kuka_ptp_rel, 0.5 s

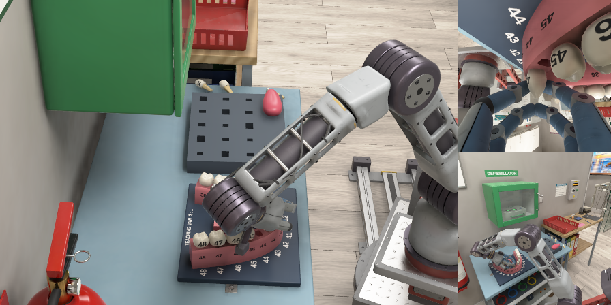R joints 34 29 92 -24 106 63, 603 -313 88, -78 6 -62, -7 -100 -1, 8, tips 18 -11 145, 18 13 146, -18 4 143, -18 -5 143. Torso joints 166. Base. Camera 1702 52 1100, -73 -31 -60, -41 91 3

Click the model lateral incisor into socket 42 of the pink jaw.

PTP_REL {A1 -0.07, A2 0.75, A3 0.70, A4 0.18, A5 -1.41, A6 0.74}
GRIP(0.0)
